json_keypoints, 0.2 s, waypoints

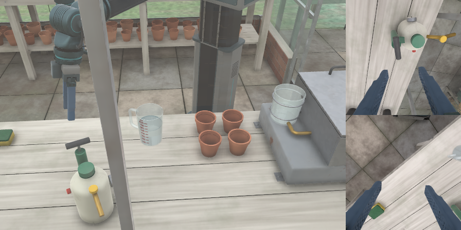R 716 -55 350, 0 0 -100, 0 100 0, 80. L 968 277 357, 25 3 -97, 39 91 13, 56. Camera 1293 933 891, -58 -51 -63, -66 75 0
{"right": {"points": [716.1, -55.2, 469.6, 715.8, -105.3, 349.7, 715.8, -5.3, 349.5]}, "left": {"points": [937.6, 274.2, 472.9, 982.4, 311.7, 361.4, 952.6, 242.9, 352.0]}}

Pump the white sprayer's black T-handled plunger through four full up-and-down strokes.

{"done": true}
